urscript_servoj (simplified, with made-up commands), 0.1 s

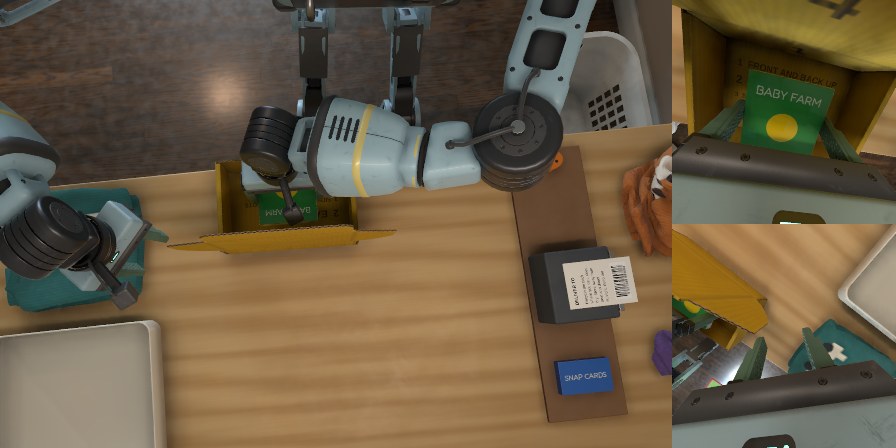R joints 118 68 -92 105 101 -83 -16, 473 -349 177, -1 20 -98, 79 -60 -13, 51. L joints 114 -14 -106 89 -98 77 -72, 367 -149 75, 14 1 -99, 5 -100 -1, 100. Torso joints 422. Base. Camera 552 -72 942, -15 1 -99, 2 100 0
right: servoj([2.0518, 1.1895, -1.6097, 1.8287, 1.7550, -1.4561, -0.2802])
right: rq_move(138)
left: servoj([1.9945, -0.2447, -1.8445, 1.5499, -1.7183, 1.3480, -1.2554])
left: rq_move(24)
set_torso([0.422])
set_base([0.000, 0.000, 0.0000])

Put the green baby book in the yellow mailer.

right: servoj([2.0518, 1.1905, -1.6095, 1.8295, 1.7555, -1.4556, -0.2806])
left: servoj([1.9257, -0.2566, -1.9132, 1.5020, -1.7831, 1.2880, -1.2585])
left: rq_move(33)
